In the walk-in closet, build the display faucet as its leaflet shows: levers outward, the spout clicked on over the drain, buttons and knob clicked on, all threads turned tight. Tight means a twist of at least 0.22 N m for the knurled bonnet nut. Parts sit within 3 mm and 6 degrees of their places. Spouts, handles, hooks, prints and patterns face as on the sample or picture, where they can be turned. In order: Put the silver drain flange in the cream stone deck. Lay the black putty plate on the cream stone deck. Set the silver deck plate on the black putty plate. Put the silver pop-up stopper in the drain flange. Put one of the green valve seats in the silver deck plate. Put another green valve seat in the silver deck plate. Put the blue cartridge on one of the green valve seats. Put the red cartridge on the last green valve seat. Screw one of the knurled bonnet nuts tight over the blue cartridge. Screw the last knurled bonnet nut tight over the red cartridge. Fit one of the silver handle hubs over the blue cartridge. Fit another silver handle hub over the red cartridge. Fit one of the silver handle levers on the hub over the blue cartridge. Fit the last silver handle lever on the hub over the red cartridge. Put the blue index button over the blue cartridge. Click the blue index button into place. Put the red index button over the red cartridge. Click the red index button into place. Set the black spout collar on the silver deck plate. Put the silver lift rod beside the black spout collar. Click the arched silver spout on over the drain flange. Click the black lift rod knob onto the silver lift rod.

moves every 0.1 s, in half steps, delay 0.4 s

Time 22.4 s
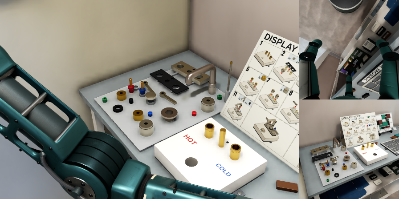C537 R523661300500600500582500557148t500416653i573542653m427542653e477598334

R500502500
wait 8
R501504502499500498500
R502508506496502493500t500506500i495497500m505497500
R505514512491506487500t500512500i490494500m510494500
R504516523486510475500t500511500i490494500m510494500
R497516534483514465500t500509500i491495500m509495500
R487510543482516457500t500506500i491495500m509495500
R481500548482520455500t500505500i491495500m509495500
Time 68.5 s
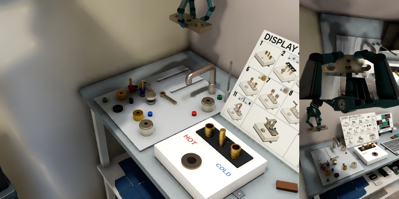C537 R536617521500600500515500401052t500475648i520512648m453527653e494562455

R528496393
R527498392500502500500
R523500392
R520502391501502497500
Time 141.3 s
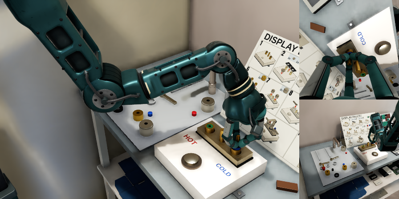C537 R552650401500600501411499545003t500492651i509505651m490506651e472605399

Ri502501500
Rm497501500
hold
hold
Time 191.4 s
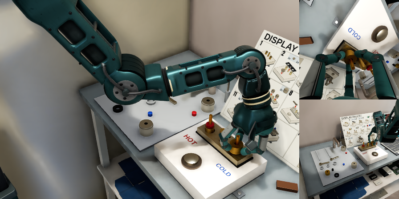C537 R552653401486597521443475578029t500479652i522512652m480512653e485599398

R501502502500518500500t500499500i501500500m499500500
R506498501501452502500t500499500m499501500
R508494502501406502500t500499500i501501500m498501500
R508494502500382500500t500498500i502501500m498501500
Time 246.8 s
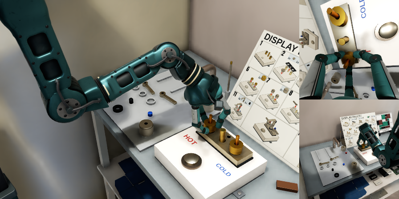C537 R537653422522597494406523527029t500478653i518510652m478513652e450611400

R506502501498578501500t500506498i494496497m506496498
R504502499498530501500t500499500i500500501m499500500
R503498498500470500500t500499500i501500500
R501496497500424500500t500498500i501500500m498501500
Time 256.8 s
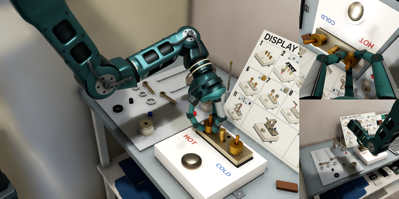C537 R538654422511597479455524586027t500482651i520512652m479512652e468605413

R506500506499540498500
R506500506499538498500
R506500506499526498500
hold
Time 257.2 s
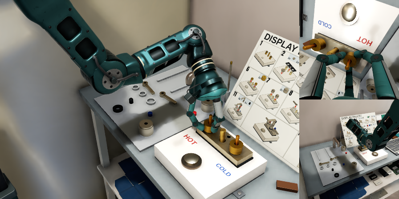C537 R538654422509597478464524590027t500482651i520512652m479512652e471603415

hold
R501504502500500500500
hold
hold
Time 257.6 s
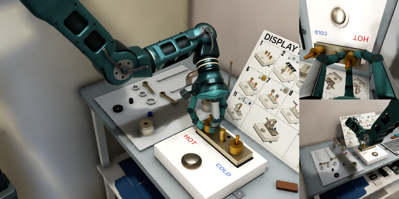C537 R538654422503597476486525596027t500482651i520512652m479512652e478600418

hold
R501502502500500500500
Ri470484480
hold
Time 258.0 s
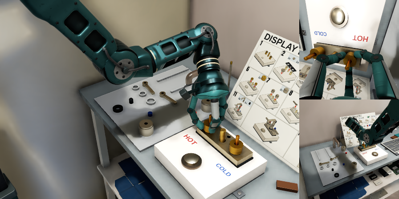C537 R538654422503597476487524596027t500482651i520512652m479512652e478600418

hold
R501502502500500500500i470484480m531482479
Ri470484480
Ri470484480
Ri470484481m531483480
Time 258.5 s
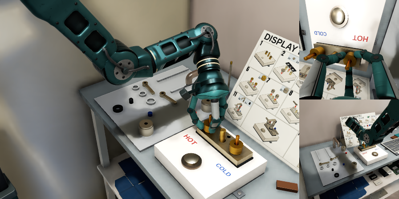C537 R538654422503597476487524596027t500482651i520512652m479512652e477600418

Rt500522488i470484481
Rt500513494i482491491m518490491
R505502504499498498500t500501500i498499500m502499500
R506500506499476498500t500499500i501500500m499500500
R504496507499436498500t500499500i501500500m499501500
R502494503500404500500t500499499i500500499m498501500
R497496499500392500500t500499499i500500499m497502500
R498500497499390498500i500500499m499501500
R497502495499392498500t500499499m501500500
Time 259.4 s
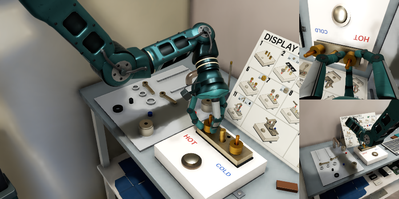C537 R538654422506597477476524594032t500479653i523513653m478513652e476601418

R499504496501394497500t500503500m504498500
R499508496502402499500t500503501i501501501
R501512497502412499500t500498501m504498500
R501510497499440498500t500505497i490494496m511494495
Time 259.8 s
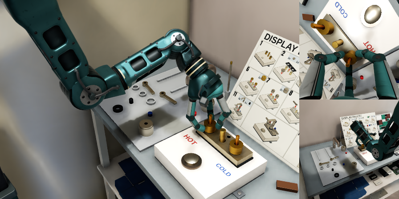C537 R538653423520597487418524552036t500478652i524514652m476514652e459609407

Rt500515492i478487489m522487488
R499506498500520500500t500524487i470482481m531482479
R500506500501560502500t500521488
R498504501501584502500t500520489i472484483
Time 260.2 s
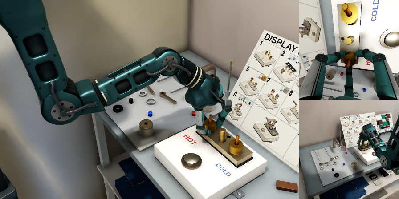C537 R538654423524597502403524491034t500478653i525514653m478513653e447612398

R499502503500592500500
R501502504500594500500
R502502503500596500500
R502502503500596500500
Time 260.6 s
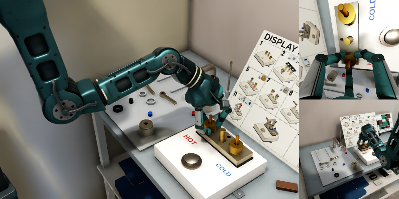C537 R538654423524597497404524511028t500481650i521512651m479512651e447612398

R504502502499596498500
R504500502499572498500m528484482
R501502504500536500500
R499502506
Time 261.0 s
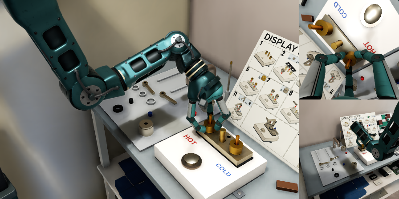C537 R538654423517597483430524567028t500481651i521512651m480512651e459609407

hold
hold
R501502509503514501500i471484481
R498502511503528501500
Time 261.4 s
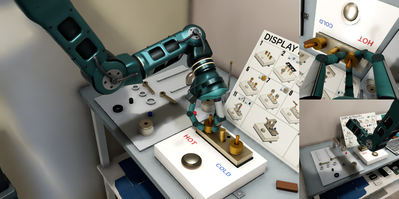C537 R538654422510597477461525588028t500482650i522513652m480512651e470604415

R499502513502540499500
R499502513502542499500
R498502508502532499500t500522488i471485482m527485484
R499502506
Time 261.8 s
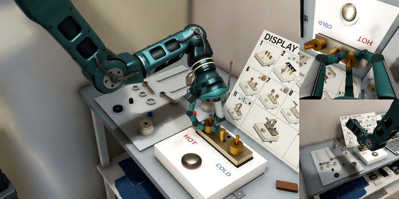C537 R538654422509597477465525591028t500482650i521512651m479512651e471604415

hold
hold
R498502501500500500500
hold
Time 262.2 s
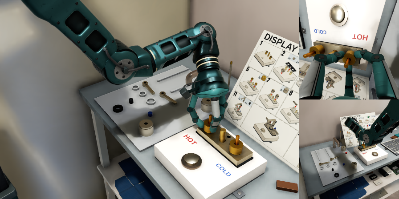C537 R538654423504597476487525596028t500478652i521512651m482511650e477600419

hold
Rt500524487i473484483m525485485
Rt500519491i479488489m519489490
R499502503500504500500t500506497i492496497m507496497
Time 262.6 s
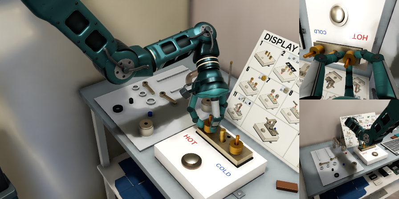C537 R538654423504597476486525596028t500478652i520512651m481511650e477600419

R499502506501506502500t500499500i501500500m499500500
Rt500499500
Rt500499500i502501500m499501500
Rt500500499i502501500m498501500
Rt500500499
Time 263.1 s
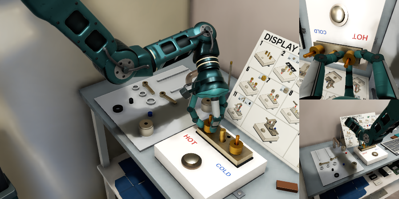C537 R538654423504597476486525596030t500477652i521512651m481511651e477600419

hold
Ri499499500
R500498500502496499500
R500496500500490500500
R500494500500486500500
R500494500499486498500
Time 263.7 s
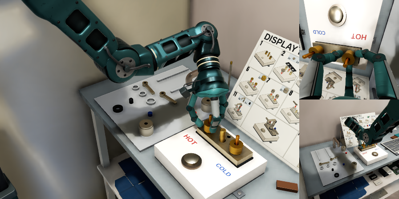C537 R538654424503597476488524596036t500473652i524514651m478512651e478599419

R500496500
R500500500500496500500t500499500
R500502500t500498501i501501501m499501501
Ri502501501m498501501
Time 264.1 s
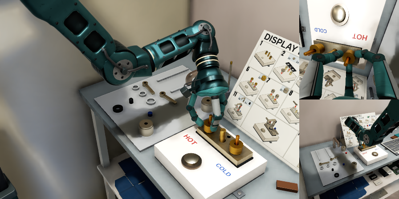C537 R538652424505597477481524595035t500474652i522513651m478513651e477600418

R501498502t500496501i504502501m495503501
R502482506501498502500t500492500i508505501m492505501
R504462517504494502500
R510456544508486505500i505503500
R516462573512478507500
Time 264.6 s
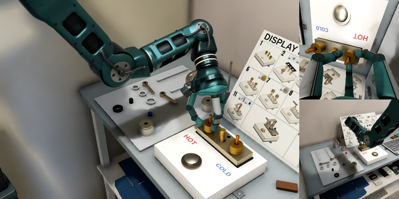C537 R538652423506597477478524595037t500472652i523513652m477513652e475601418

R521476598513474508500
R522490610513472508500
R518504615514470507500
R513516611514470507500
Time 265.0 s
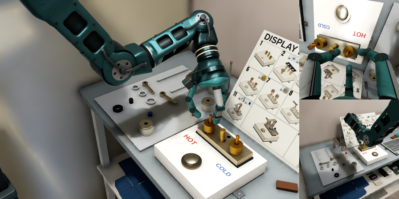C537 R538645427505598480474521594053t500465652i530518653m470517652e476600419

R508534600513472506500
R507548584514476503500
R504554554513480501500
R503550527510486501500
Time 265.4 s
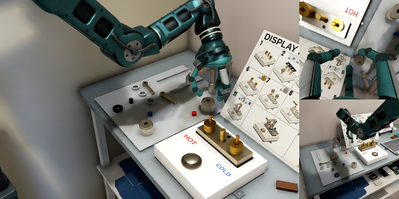C537 R542642449502599489455511589054t500464652i531518652m470518653e482593429

R502534506
hold
R502504499
hold
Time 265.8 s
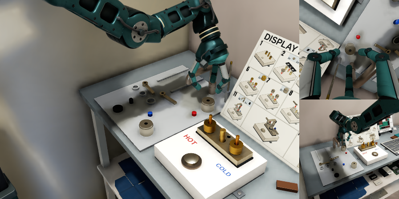C537 R544650466500600498440502580054t500464652i531518652m470518653e485586437

R500504500
R501514502e500510500
R501528502e500526500
R500538500e500538500
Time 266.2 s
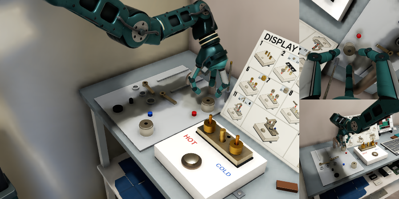C537 R544654467500600500437500578054t500464652i531518652m470518653e485586437

R500534500e499534498
R501520502e500520500
hold
hold
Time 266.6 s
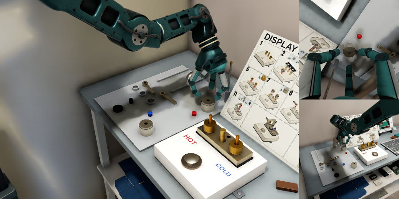C537 R544658467500600500437500578054t500464652i531518652m470518653e485588437

hold
hold
R502518499
R501532497
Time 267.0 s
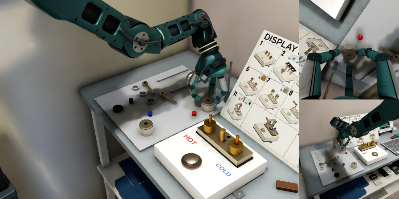C537 R544661467500600500437500578054t500464652i531518652m470518653e485593437

R501538497
R500534500
R501522502
hold
hold
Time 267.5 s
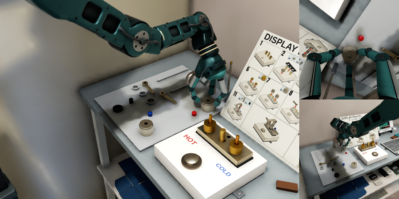C537 R544664467500600500437500578054t500464652i531518652m470518653e485592437

Rt500503500i498499500m503499500
Rt500505500i496498500m504497500
hold
Rt500505500i496498500m504497500
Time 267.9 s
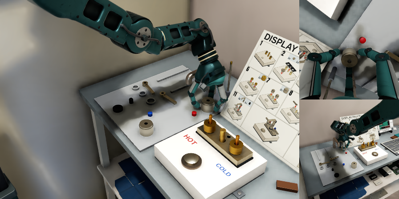C537 R544668467500600500437500578054t500464652i531518652m470518653e487590438

Rt500505500i496498500m504497500
Rt500505500i496498500m505497500
Rt500499500i499499500m501500500
Rt500508497i489494496m511493495
Rt500517492i478488489m522487488
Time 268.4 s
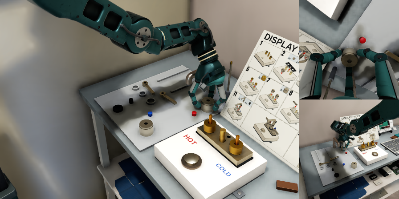C537 R544668467500600500437500578045t500470652i527516652m473515653e487591438

Rt500524489i471483483m530483482
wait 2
R502480499i473484485
R503454498500498500500
R504428488
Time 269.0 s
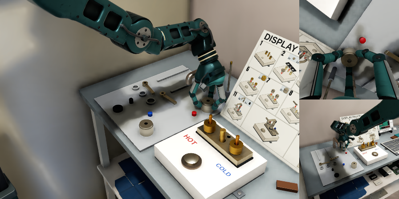C537 R544668467500600500437500578038t500473652i524514652m476514652e487591438

R505412475500496500500
R509410456
R516416440500496500500
R520430420500496500500
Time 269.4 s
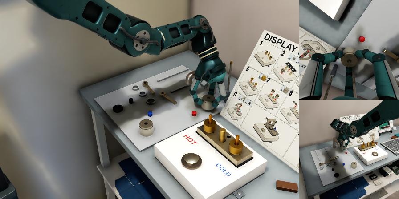C537 R544664467500600500437500578037t500473652i524514652m477514652e485593437

R520446410498496501500
R518462403498496501500
R517472398500494500500
R514484393
